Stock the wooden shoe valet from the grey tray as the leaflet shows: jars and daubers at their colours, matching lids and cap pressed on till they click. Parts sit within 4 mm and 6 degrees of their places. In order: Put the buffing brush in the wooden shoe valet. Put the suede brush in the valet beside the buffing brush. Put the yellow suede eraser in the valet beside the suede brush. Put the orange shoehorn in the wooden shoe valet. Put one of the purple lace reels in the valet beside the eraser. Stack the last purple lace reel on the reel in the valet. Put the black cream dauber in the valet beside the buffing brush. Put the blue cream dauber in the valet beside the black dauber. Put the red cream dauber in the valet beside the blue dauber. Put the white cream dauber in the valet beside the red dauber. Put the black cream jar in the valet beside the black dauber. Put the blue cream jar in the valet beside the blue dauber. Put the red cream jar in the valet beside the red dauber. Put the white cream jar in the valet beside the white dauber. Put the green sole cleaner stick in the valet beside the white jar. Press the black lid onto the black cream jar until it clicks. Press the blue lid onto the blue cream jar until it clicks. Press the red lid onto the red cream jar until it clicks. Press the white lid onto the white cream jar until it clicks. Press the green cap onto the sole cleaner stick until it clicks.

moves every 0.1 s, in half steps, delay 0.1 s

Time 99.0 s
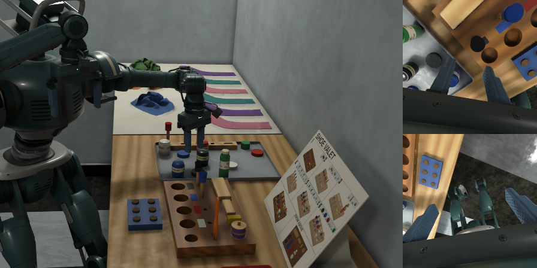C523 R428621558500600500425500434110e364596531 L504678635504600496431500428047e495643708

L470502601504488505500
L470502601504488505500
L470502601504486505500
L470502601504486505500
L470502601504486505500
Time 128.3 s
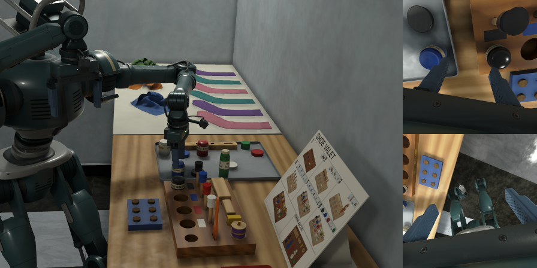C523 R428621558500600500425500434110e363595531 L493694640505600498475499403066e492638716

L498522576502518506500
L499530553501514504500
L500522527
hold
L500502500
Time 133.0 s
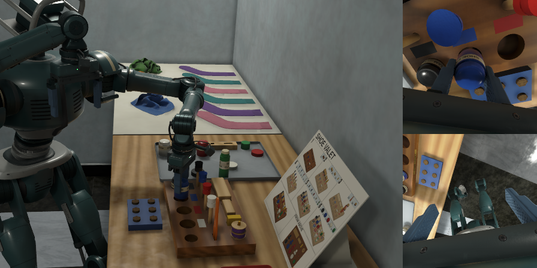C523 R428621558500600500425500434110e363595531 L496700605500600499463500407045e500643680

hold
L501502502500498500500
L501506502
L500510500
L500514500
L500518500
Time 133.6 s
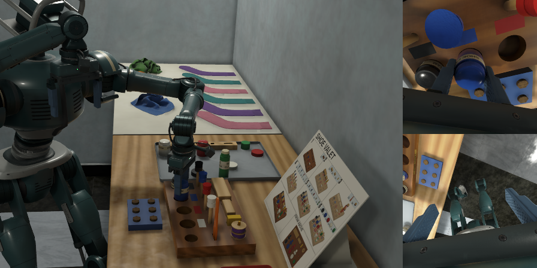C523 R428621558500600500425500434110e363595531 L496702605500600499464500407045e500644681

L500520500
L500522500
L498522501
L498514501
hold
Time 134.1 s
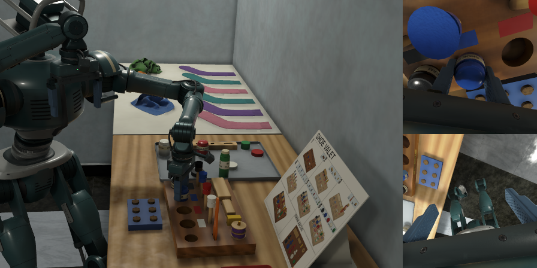C523 R428621558500600500425500434110e363595531 L496707605500600499464500407045e500646680

hold
L500500500500500500521
hold
hold
hold
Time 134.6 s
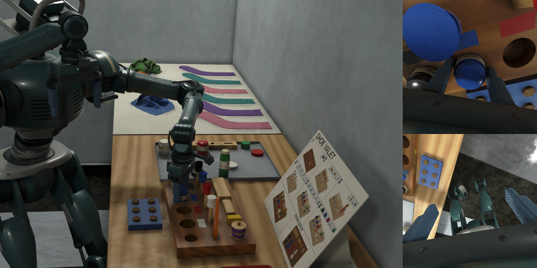C523 R428621558500600500425500434110e363595531 L496708605500600499464500407058e500646680

L500494500
L500464500e503478498
L501430502
L503410510500502500500
L504406522500504500500
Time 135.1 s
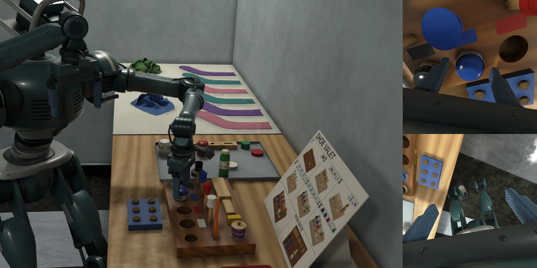C523 R428621558500600500425500434110e363595531 L496700605501600499464500407066e501642681

L509412543500506500500
L512426563500510500500
L516448583500514497500
L518470593500514497500
L519490597499514498500
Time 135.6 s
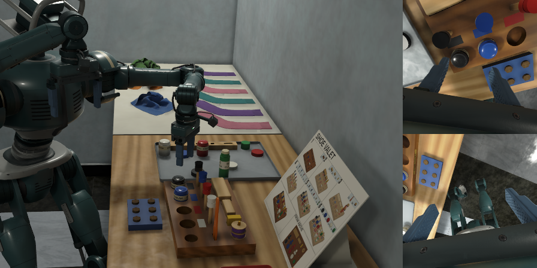C523 R428621558500600500425500434110e363595531 L498679618502600499457500410066e500635694

L520502599499516498500
L519512600500516500500
L519518600502516499500
L519522597500516497500
L519522597499516498500
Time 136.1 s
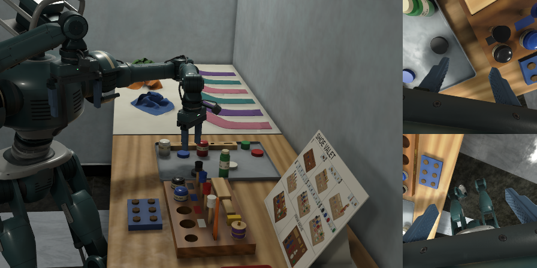C523 R428621558500600500425500434110e363595531 L503680645503600497445500417066e490634720

L520522599499516498500
L520522599499516498500
L519522597499514498500
L519522597499514498500e431494555
L519522597499516498500e431496548
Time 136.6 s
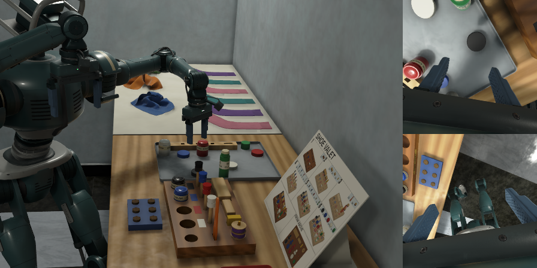C523 R428621558500600500425500434110e363595531 L509686671505600496433500426066e471632741

L519522597499516498500e433496541
L517526599499516498500e438492533
L517530594499514498500e446496527
L515536578499512498500
L511538556499510498500
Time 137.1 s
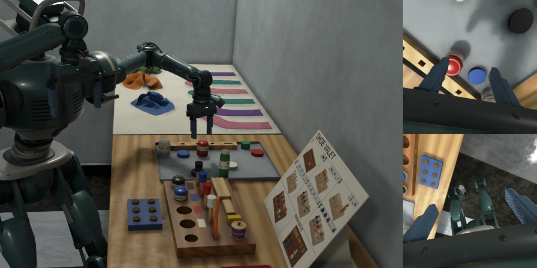C523 R428621558500600500425500434110e363595531 L513693697506600493423500436066e454631751

L505526531
L503508510
hold
hold
L502514499
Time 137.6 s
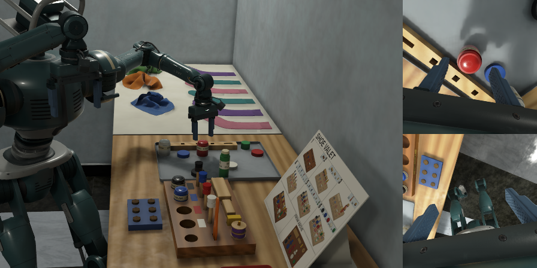C523 R428621558500600500425500434110e363595531 L515698705506600493421500439066e451630752

L502530499502500499500
L500538500
L500538500
L500534500
L500530500
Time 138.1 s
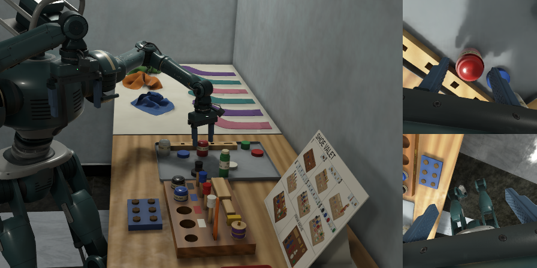C523 R428621558500600500425500434110e363595531 L515706705506600493421501439066e453630751

L500518500
hold
hold
L500500500500500500460
L500500500500500500460
L500500500500500500460
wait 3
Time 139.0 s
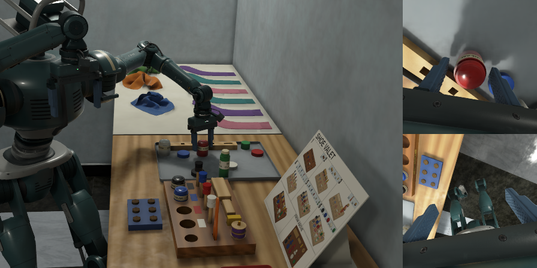C523 R428621558500600500425500434110e363595531 L515710705506600494421501439066e454630751

L500500500500500500460
L500500500500500500460
L500500500500500500460
L500500500500500500490
L500500500500500500490
L500500500500500500490
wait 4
L500472493
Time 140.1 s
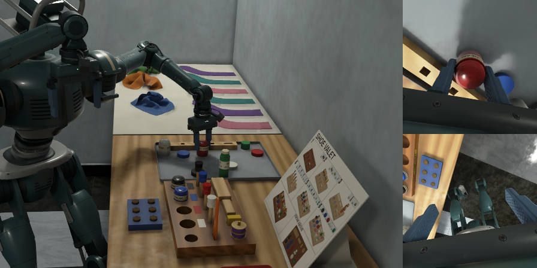C523 R428621558500600500425500434110e363595531 L515710705506600493421501439045e454630751

L497444482e491506504
L495428459500498500500
L490428435500496500500
L489434417500494500500
L487444408498494501500
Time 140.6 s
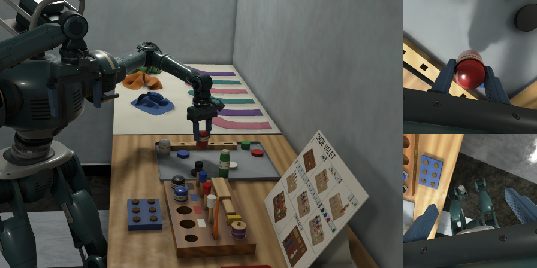C523 R428621558500600500425500434110e363595531 L514694695507600494422501438045e455631751

L487452403498494501500
L487458401500492500500
L487464398500492500500
L486466396500494500500
L485468395498494501500
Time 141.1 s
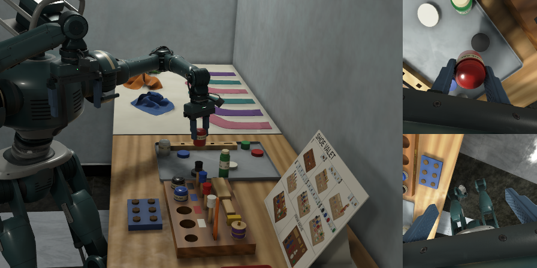C523 R428621558500600500425500434110e363595531 L510683668507600494426501432045e471632741

L485470395498492501500
L486472396500492500500
L486474396500492500500
Re501500502 L485478395500492500500e555494403
L486480392500494500500
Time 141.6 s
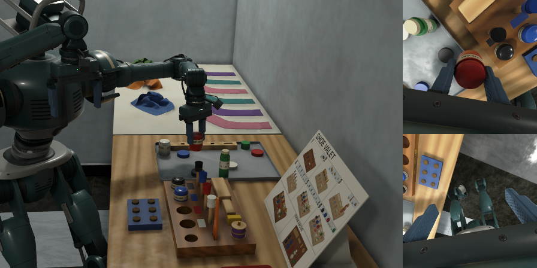C523 R428621558500600500425500434110e363595531 L506675640506600494431500427045e490634720

L486484392499494498500
L486490392499492498500
L487498393498492501500
L485506395498494501500
L485522397499494498500
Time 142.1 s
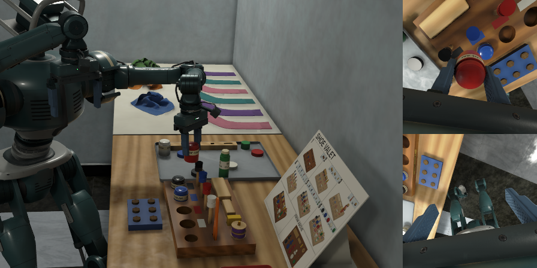C523 R428621558500600500425500434110e363595531 L502672611506600495436500423045e500632691

L487536401499492498500
L488558412
L491574430500496500500
L494586455e492532459
L498586474497498500500e495528479
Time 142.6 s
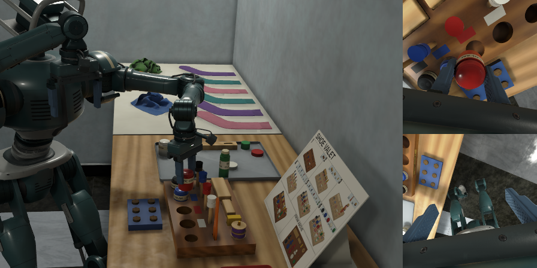C523 R428621558500600500425500434110e363595531 L499686588507600495440500420045e500637667

L500572490e496530495
L500550497e497526500
L500526500e499512498
hold
hold
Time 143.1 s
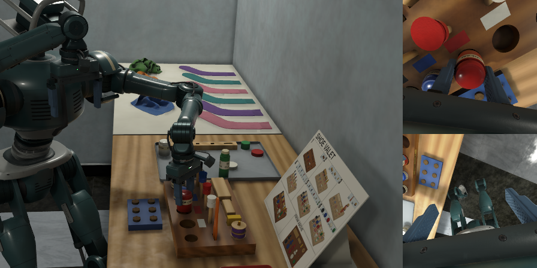C523 R428621558500600500425500434110e363595531 L499700586507600494441500419045e499643665

hold
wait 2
L501502502
L501506502
L500512500
L500514500
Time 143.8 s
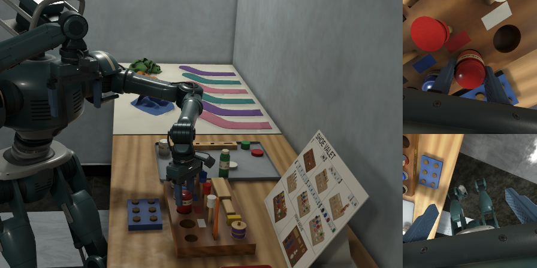C523 R428621558500600500425500434110e363595531 L499701586507600494441500419045e499643665

L500516500
L500520500
L500522500
L500522500
L500514500
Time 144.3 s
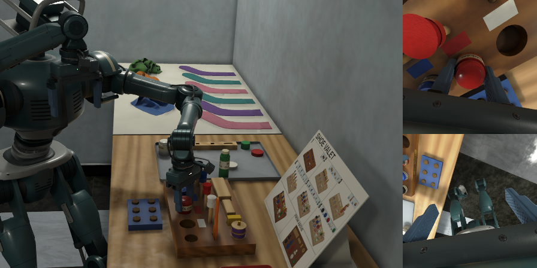C523 R428621558500600500425500434110e363595531 L499706586507600494441500419045e499645665

hold
hold
L500500500502500499521
hold
hold
hold
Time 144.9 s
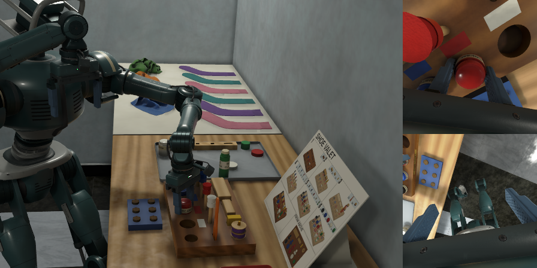C523 R428621558500600500425500434110e363595531 L499707586507600495441500420053e498646664

hold
hold
L500494500
L500462500
L500428503
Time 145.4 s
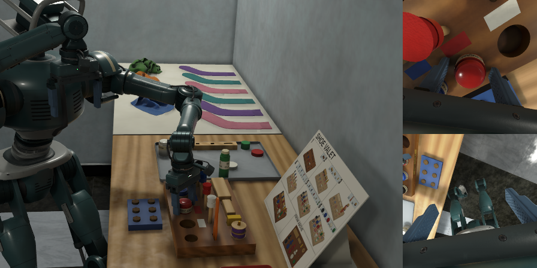C523 R428621558500600500425500434110e363595531 L499706586507600495441501420066e498646664

L497406512500504500500
L496404525500508500500
L493414547499516498500
L489432570499522498500
L485456588497528500500
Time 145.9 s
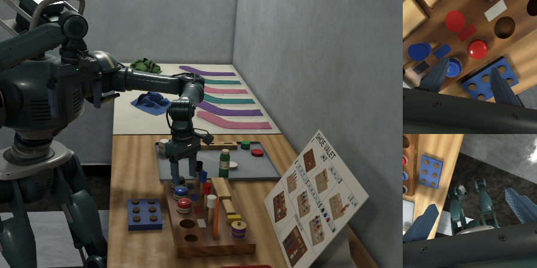C523 R428621558500600500425500434110e363595531 L498683594508599493434500425066e500637670

L482480597496532498500
L481500603498534497500
L481512603499536498500
L481518603497536500500
L481518603497534500500
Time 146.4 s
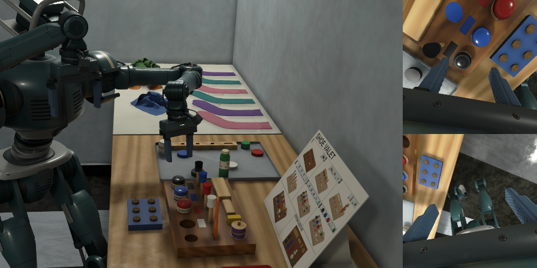C523 R428621558500600500425500434110e363595531 L493680620508599488415500448066e499635698

L481516603497534500500
L483516602497534500500
L483516602496534498500
L481516603497534500500
L481516603497534500500
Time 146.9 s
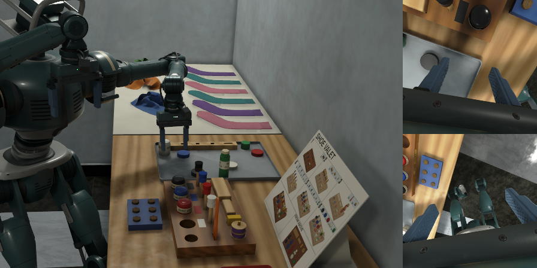C523 R428621558500600500425500434110e363595531 L488685647505598482403501477066e483634729

L481516603496534501500e383484590
L481516603496534501500e373486580
L481516603496534501500e373488560
L479516604497534500500e374486545
L481516603496534501500e381490530
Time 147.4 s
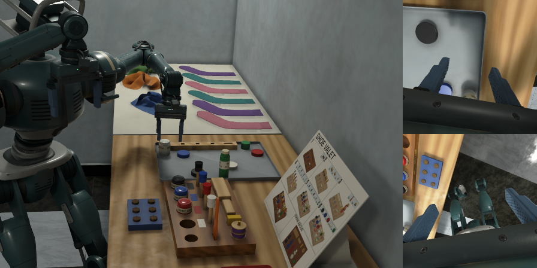C523 R428621558500600500425500434110e363595531 L483689675500597478400501508066e451630752

L481520603497536502500e394492520
L480524599497534502500e408494510
L484532581498528501500e435496505
L488538561500520500500e461500501
L495526534500512500500e483500500
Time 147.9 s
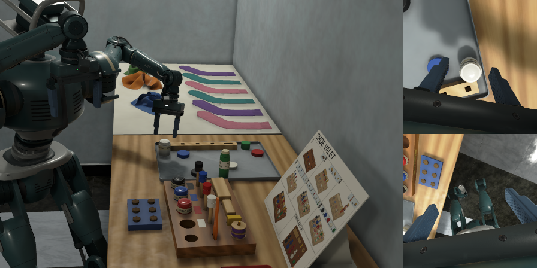C523 R428621558500600500425500434110e363596531 L478696699492597476406501535066e424628757

hold
hold
hold
L500514500
L500528500
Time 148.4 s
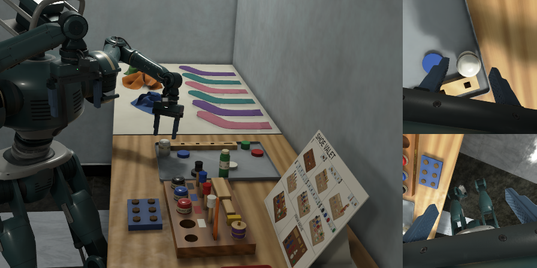C523 R428621558500600500425500434110e363595531 L478698702491597476408501538066e422628757

L500538500
L500540500
L500536500
L500528500e506512501
L500516500e504512499
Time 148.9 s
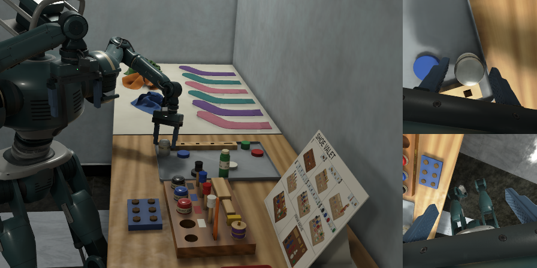C523 R428621558500600500425500434110e363595531 L478708702491597476408501538066e425629757

Le498504501
hold
hold
L500500500500500500460
L500500500500500500460
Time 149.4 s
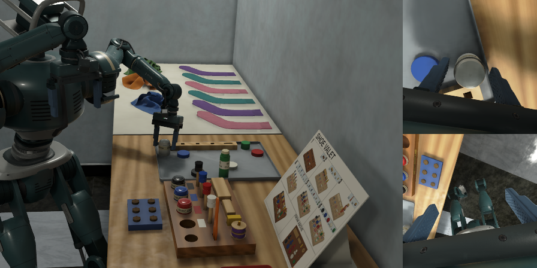C523 R428621558500600500425500434110e363596531 L478709702491597476408501538066e425630757

L500500500500500500460
L500500500500500500460
L500500500500500500460
L500500500500500500490
L500500500500500500490
L500500500500500500490
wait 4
L503478488500498500500
